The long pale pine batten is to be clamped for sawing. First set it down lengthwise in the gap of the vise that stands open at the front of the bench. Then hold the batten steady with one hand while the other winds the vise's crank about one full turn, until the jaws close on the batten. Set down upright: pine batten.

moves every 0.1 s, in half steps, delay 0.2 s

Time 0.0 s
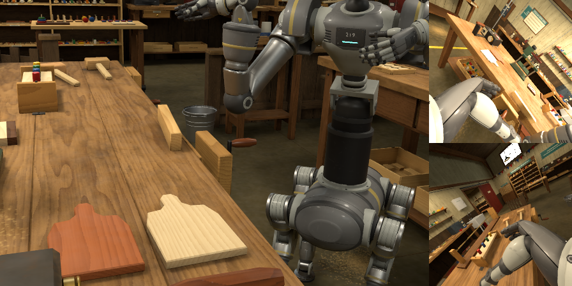C518 R471525638410531470468500595081t513490603i518589604m503590605r489590602l476588586e517591631 L594536564418521553544464582081t513510603i518411604m503411605r489410602l476412586e695576566

hold
R496508500501500503500e515514502 L494504499497502501500
R489522496504498509500e541536510 L487508495491504504500
R479540492507496516500t500501500i500499500m500499500r500499500e556562540 L477514491484506507500r500501500
R470554492510496522500r500499500e558578578 L468520488479508508500
R462568494513494529500t500503501i500499501r500499500l500499501e561580614 L460524486472508512500t500499500i500501500m500501500l500501500
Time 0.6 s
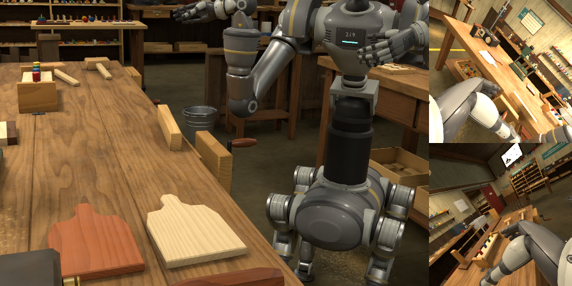C518 R470528637409528470467497595081t513490603i518589604m503590605r489590602l476588586e521595632 L592537563418522553546469583081t513510603i518411604m503411605r489410602l476412586e694577566

R457576494514492531500i500499501m500497500r500497500l500498501 L455526485470510515500t500499500l500501500
R454580499516488532500t500501501m500498500r500499500 L452528483469510517500t500496501i500502501m500502500r500501500
R451580504517486531500t500501500i500499500m500499500l500501499 L453530482468510516500t500498501m500503500r500503500l500501501
R450576510518484529500t500502501i500499500r500499500l500499500 L452530483467508517500t500500501i500501500m500501500r500501500l500500501
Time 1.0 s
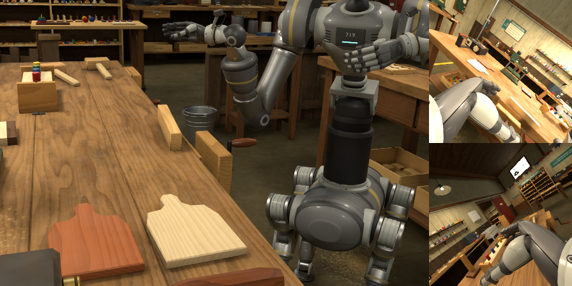C518 R460544636406509466465477591081t513492604i518587605m503587605r490587602l476586587e538613661 L582543560420525555555494583081t513509604i518412604m503411605r489411602l476413586e685587568

R451574513518482529500t500499500r500500499l500502499 L451530481468508519500t500499500i500501500m500502500r500501500l500501501
R452570518518478525500t500499500i500498501r500498500l500499501 L450532482470506520500t500501500m500499500r500499500
R451564525517476522500t500506501i500494501m500497500r500498500l500498502 L452532483470506520500t500499500m500501500r500501500
R453556528519474518500t500502500i500498500m500498500l500499500 L452532483469504521500r500501500
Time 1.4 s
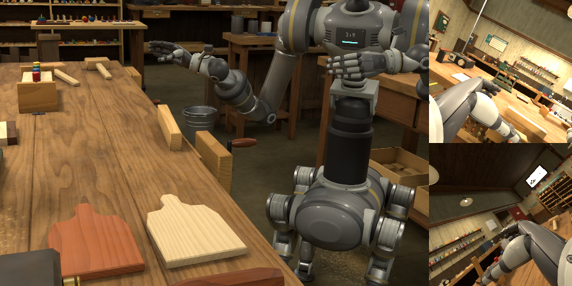C518 R449560638411497454460457581081t513492604i518586605m503587605r490587602l476587586e546614685 L571550556420526554559521578081t513508604i518414605m503413605r490413602l477414587e678594571

R457550530520472517500t500504501i500499500r500497500l500498501 L451532481469502521500t500501500r500501500
R460544532521470512500t500512502i500495501m500496501l500499501 L450532482469500521500t500499500
R462536533520470509500t500501500i500499500m500498500 L452532483467500520500t500501500i500501500
R466530534520470505500t500499500i500501500m500499500r500498500l500499500 L452532483467498520500t500499500i500502501m500501500l500501500
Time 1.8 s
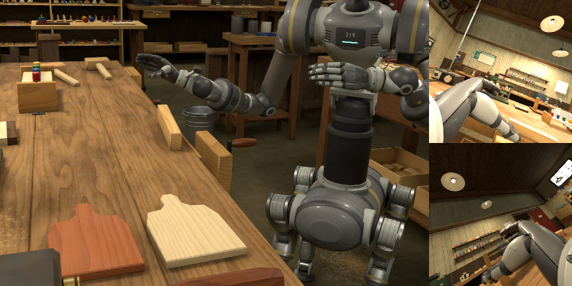C518 R440571645423495436451441564073t513498605i518582606m503585605r490583602l477583588e547610699 L560556552417525550555547569081t513508604i518414605m503414605r490414602l476414587e669599574

R472524532521468500500t500507500i500497500m500498500r500497500l500498501 L452532483469496521500i500501500r500501500
R478514529519468499500t500497499i500501499m500499500r500498500l500501500 L451532485469494521500
R484506523520468498500t500499500i500501500r500498500l500499501 L451532485469492521500t500499500m500501500r500501500
R489502515521468496500t500507500i500496500m500496500l500498501 L452532483470490520500l500500501e424524539
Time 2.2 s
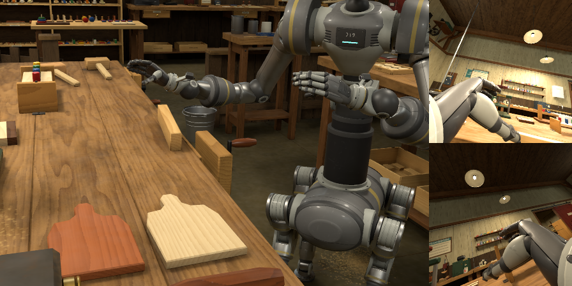C518 R435576651440505420440431541064t513504606i518579606m503582606r490581602l477582589e539596719 L549563549412521542544570557079t513507604i518415605m503415605r490414602l477415587e657605580

R492498509520470493500t500497499i500499500m500499500r500498500l500499501 L454532484468488519500t500499500i500501500m500501500r500501500e431514531
R500492500519472491500t500498498i500498499m500496499r500498500l500498501 L455532485468488519500e435506527
R508486491521472487500t500496498i500500499r500498500l500498501 L454532484468488519500t500499500m500501500r500501500l500501501e435502524
R515482479524474486500t500501499i500498500m500497500r500498500l500498501 L454530484469486517500e431498522
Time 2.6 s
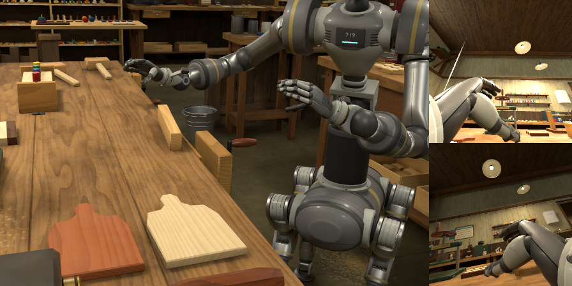C518 R434577653460521411430430515065t512501605i518578606m503580605r490579602l477580590e527569734 L539570546406516531528586542077t513506604i518416605m503416605r490415602l477415588e641609588

R521480464525476485500t500509500i500495500m500497500r500497500l500498501 L454530484468484516500i500501500m500501500r500501500e438492515
R529478450525478482500t501519500i500489500m500493500 L455530485468484516500e448484502
R537474436526482480500t500503500i500500499m500499500r500498500l500498501 L456530484469484514500t500499500m500501500r500501500e454480492
R542474420527488478500t500497500i500501500m500499500r500498500 L458528485471484513500e457478486
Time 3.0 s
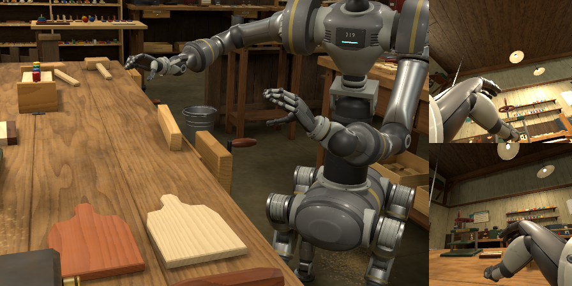C518 R439573645480541411421439490053t513508605i518573605m503575605r490576602l477578591e520550737 L529576542402508519513596523076t513505604i518417605m503416605r490416602l477416588e628607591

R546474409527492478500t499495500i500501500m500498500r500495500l500498501e485544478 L461526487472486512500e462476482
R551474405525494477500t500496500i500499500m500499500r500498500 L467520490476488509500e468478484
R550476402525498477500t500499500 L476514493483490506500e476482486
R550478399524502479500 L486510496491494504500e486488492
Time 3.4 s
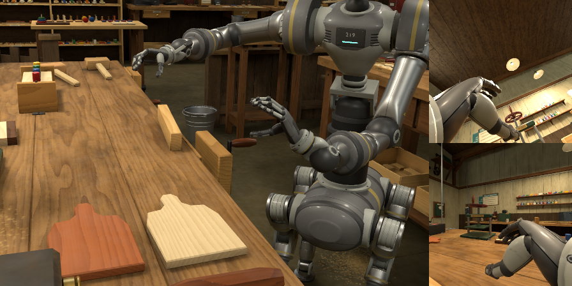C518 R449568627495559419414457474053t512507605i518572605m504572605r490572602l477576592e516555733 L520581539400501507502600504074t513504604i518417605m503417605r490416602l477417588e619602588

R547480400523504481500r500499500
R545484408522506483500t500501500i500499500m500499500r500499500l500501500
R541486415518506485500t500499500m500500501l500499500
R533490429514506488500t500502500i500498500m500499500l500498500
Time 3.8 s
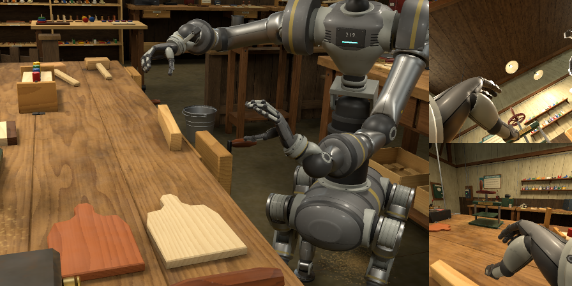C518 R459564606503571430408475470054t512506605i518572605m504573605r490572602l477575592e501553719 L518583539400500505500600500074t513504604i518417605m503417605r490416602l477417588e617601587

R524492447511506490500t500501500i500499500l500501499
R514496469506504494500l500503499
R507498488i500501500l499504499
Rl499502499
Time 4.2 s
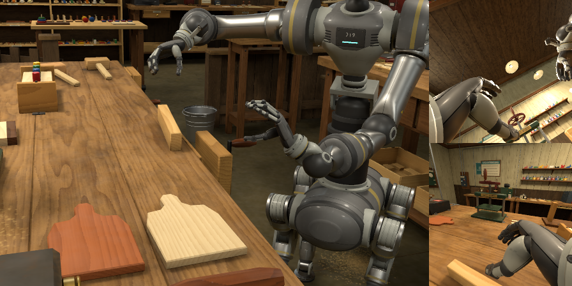C518 R464563594506576435405484473052t513507605i518571605m504572605r490572602l477572592e492542708 L519583539400500505500600500074t513504604i518417605m503417605r490416602l477417588e617601587

Rl499503499
Rl500501500
R498510499501500498500l500499500e499508497 L498508499e490508508
R498528496503500499500e500538493 L498528499501500498500e475528523
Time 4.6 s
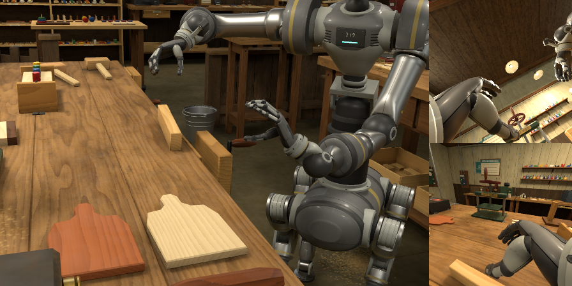C518 R464562594506576436405484472052t513507605i518572605m504572605r490572602l476576591e492542707 L519583539400500505500600500074t513504604i518417605m503417605r490416602l477417588e617601587

R496546495503500499500e500578488 L497552498504500498500e467552532
R497556494503498499500l500500499e504604486 L498562496e467564529
R499562497l501500500e509616484 L498562499e469564526
R502550501500500500500l500503499e512614484 L500550500500500500500e474560520
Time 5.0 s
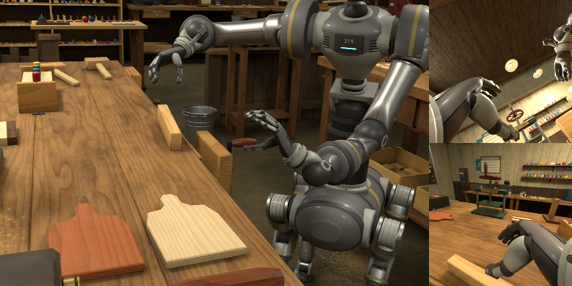C518 R464572593507578438405486472052t513507605i518572605m504572605r490572602l477571593e492556705 L518593538400501505501600502074t513504604i518417605m503417605r490416602l477417588e612610593

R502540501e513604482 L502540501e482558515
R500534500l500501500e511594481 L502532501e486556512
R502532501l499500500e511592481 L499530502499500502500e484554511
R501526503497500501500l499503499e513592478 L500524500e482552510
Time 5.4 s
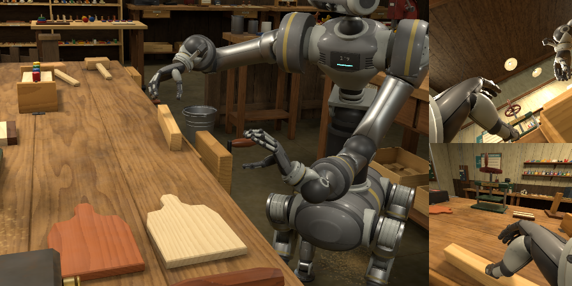C518 R464582593507578438405486472052t513507605i518572605m504572605r490572602l478571593e494578701 L518603538400501505502600502074t513504604i518417605m503417605r490416602l477417588e607623596

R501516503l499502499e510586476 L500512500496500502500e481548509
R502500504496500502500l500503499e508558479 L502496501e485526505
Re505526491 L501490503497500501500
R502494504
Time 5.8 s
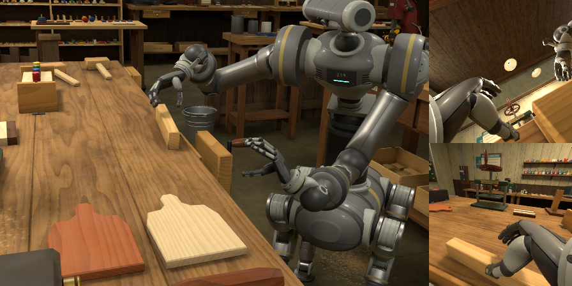C518 R464586593506577436405485472052t513507605i518572605m504572605r490572602l477573592e496596696 L518606538400501504501600501074t513504604i518417605m503417605r490416602l477417588e604632598

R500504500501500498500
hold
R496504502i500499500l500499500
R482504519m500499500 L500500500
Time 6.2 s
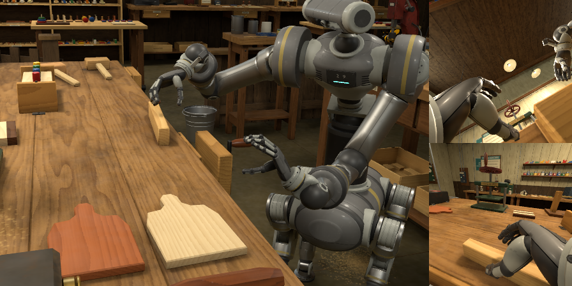C518 R464585593506577436405485472052t513507605i518572605m504572605r490572602l477574592e496596696 L518605539400500504500600500074t513504604i518417605m503417605r490416602l477417588e604632599

R465512533t500501500i500498500m500498500r500498500
R458526536t500502500m500499500r500497500l500498500
R465536533t500508499i500495500m500498500r500495500l500496500
R480544518501500498500t500502500i500497500m500497500r500498500l500498500
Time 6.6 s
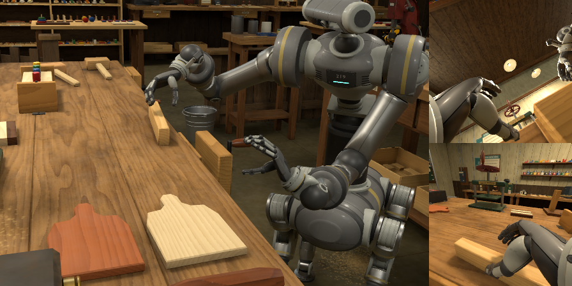C518 R458588599506576436405485472050t513508605i518570605m504570605r490571602l477572592e501600698 L518605539400500504500600500074t513504604i518417605m503417605r490416602l477417588e604632598

R493544505t500503500i500496500m500495500r500497500l500497500
R499536497t500505500i500497500m500498500
R501526498t500501500i500499500r500499500l499500500
R501514498t500503500i500498500m500499500r500499500l500499500
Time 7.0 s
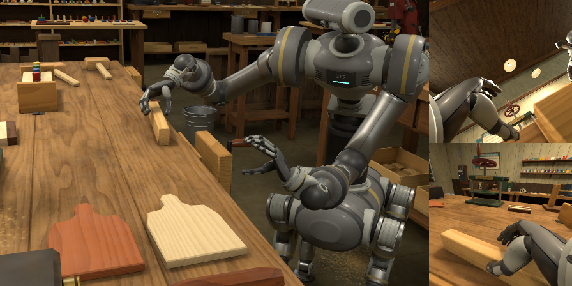C518 R456596601507577436405485472041t513513605i517566605m504567605r490567602l477568592e505604700 L518605539400500504500600500074t513504604i518417605m503417605r490416602l477417588e604632598

Rt500499500i500501500
Rt500499500l500499500
Rt500501500i500499500m500499500r500499500
Rt500505500i500495500m500496500r500495500l500496500
Rt500505500m500495500
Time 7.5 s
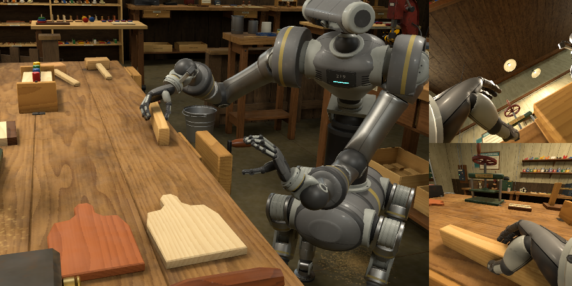C518 R456598601507577436405485472039t513514604i517566605m504566605r490566602l477568592e506604700 L518605539400500504500600500074t513504604i518417605m503417605r490416602l477417588e604632598

Rt500504500i500495500m500495500r500495500l500496500
Rt500504500i500496500m500495500r500495500l500496500
Rt500499500i500496500m500495500r500495500l500496500
Ri500501500m500495500r500495500l500495500
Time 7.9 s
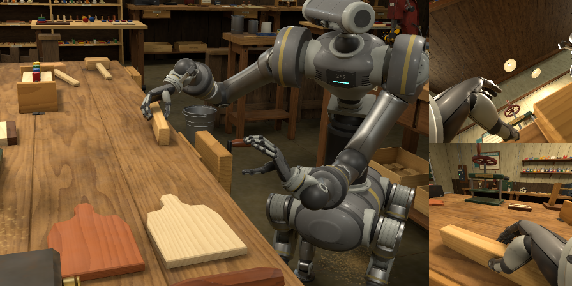C518 R456598601507577436405485472030t513518605i517560605m504560605r490560602l477563592e506604700 L518605539400500504500600500074t513504604i518417605m503417605r490416602l477417588e604632598

Ri500501500m500495500r500495500l500495500
R500500500t500502500i500499500m499500500r500496500l500495500
Rt501511498i500494499m500498499l500496500
Rt501520495i500490498m500496498
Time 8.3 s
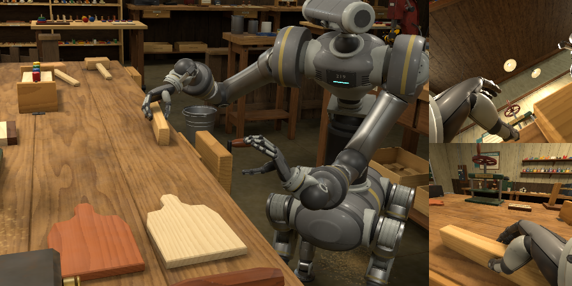C518 R456598601507577436405485472029t513516605i517560605m503556606r490554602l477557592e506604700 L518605539400500504500600500074t513504604i518417605m503417605r490416602l477417588e604632598

Rt502524493i500488497m501494498r500497499
Rr500496499
Ri499487497m500493498l500499500
hold
hold
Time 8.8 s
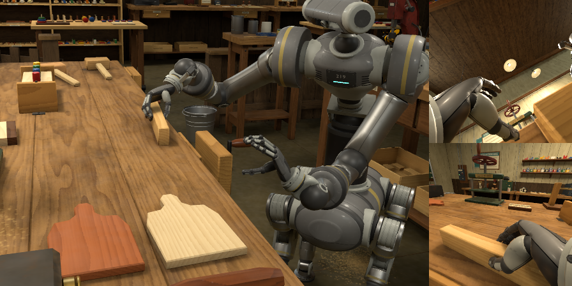C518 R456598601507577436405485472025t513519604i518558605m504556605r490554602l477554592e506604700 L518605539400500504500600500074t513504604i518417605m503417605r490416602l477417588e604632598

Rt501522493
R500498500
R500492500
R500480500
R504466498
R511460490
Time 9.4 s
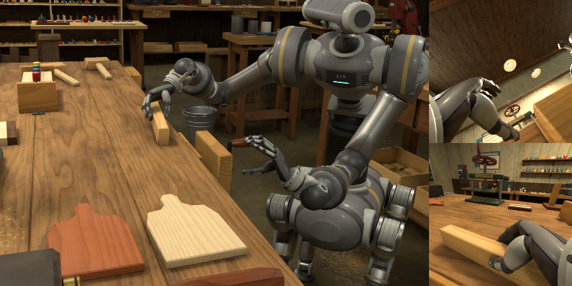C518 R456597601507577436405485472025t513519604i517558606m503556605r489554602l477554592e505604700 L518605539400500504500600500074t513504604i518417605m503417605r490416602l477417588e604632598

R531468472500496500500
R554480451500494500500
R566492439500494500500
R570498437500492500500
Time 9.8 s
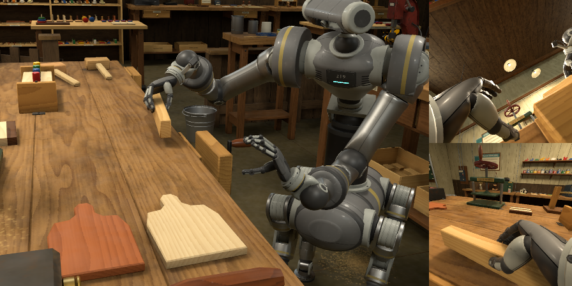C518 R460590597508577436406485470025t513519604i517558606m503556605r489554602l477554592e500600697 L518605539400500504500600500074t513504604i518417605m503417605r490416602l477417588e604632598

R570500437500492500500e458460473
R570500437499494502500
R565502441498494499500
R558504448498494499500t500522493r500496498
